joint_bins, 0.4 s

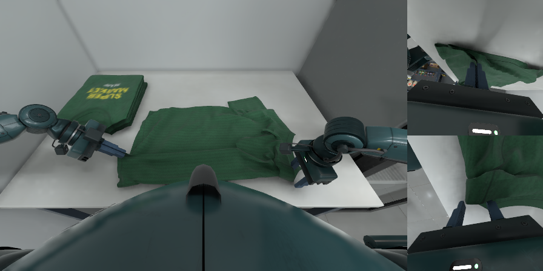R joints 85 77 -109 134 -108 74 -32, 298 -291 822, 0 -1 -100, 100 2 0, 47. L joints 70 81 -92 110 122 -56 -81, 366 273 849, 0 -65 -76, 100 -1 1, 3. Torso joints 358. Base. Head 0 52. Camera 104 0 1279, 62 0 -79, 0 -100 0

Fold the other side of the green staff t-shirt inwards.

123 126 126 125 123 124 129 109 128 128 128 128 128 128 128 0 128 128 128 128 128 128
